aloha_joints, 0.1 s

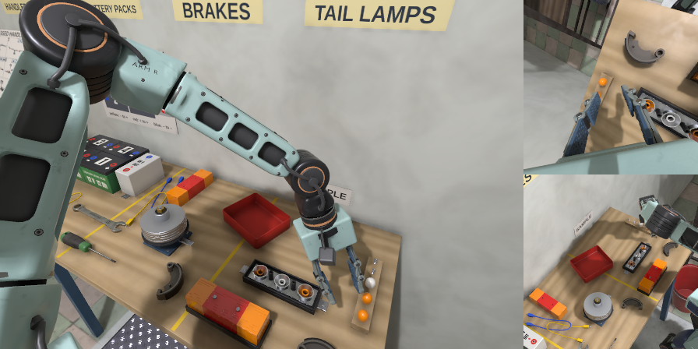R joints -50 52 -62 115 45 35 -88, 507 -75 96, 13 -34 -93, -79 54 -31, 50. Torso joints 387. Camera 135 -193 608, 61 57 -55, 68 -73 -1
[-0.873, 0.913, -1.084, 2.003, 0.788, 0.607, -1.533, 0.36, 0.387]

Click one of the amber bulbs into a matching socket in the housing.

[-0.940, 0.997, -1.100, 2.001, 0.653, 0.527, -1.674, 0.36, 0.388]
